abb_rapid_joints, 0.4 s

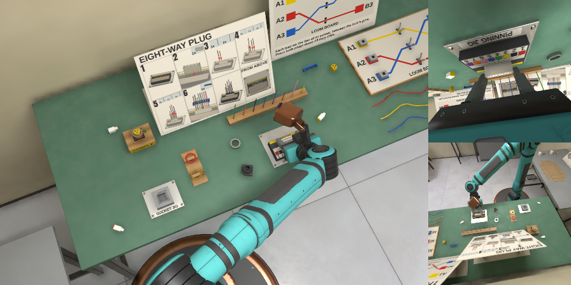R joints 54 -8 126 50 56 -96, 482 -341 54, 66 17 -73, -25 97 -1, 56. Camera -30 -27 1392, 37 -5 -93, -14 -99 0
MoveAbsJ [54.2,-8.2,126.1,50.4,55.8,-96.5], vmax, fine, tool0;
g_MoveTo 56.5;

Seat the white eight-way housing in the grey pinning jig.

MoveAbsJ [54.2,-7.9,126.9,51.2,55.0,-97.6], vmax, fine, tool0;
g_MoveTo 48.0;
